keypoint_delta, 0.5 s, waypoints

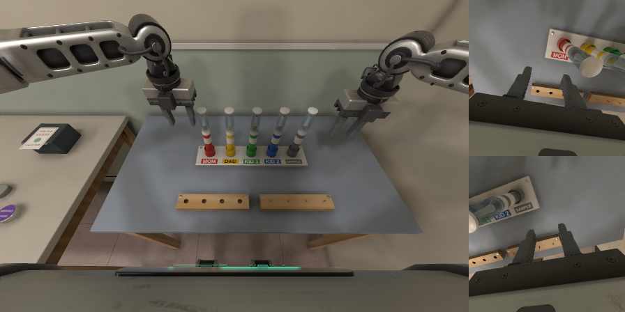R 319 335 328, 0 100 0, 100 0 -8, 40. L -155 318 356, 1 100 4, 100 -1 -5, 53. Base. Head 0 54. Camera 537, 0 81 58, 100 0 0

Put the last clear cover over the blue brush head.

R500500500 L456517545499501496499500489 B500500500
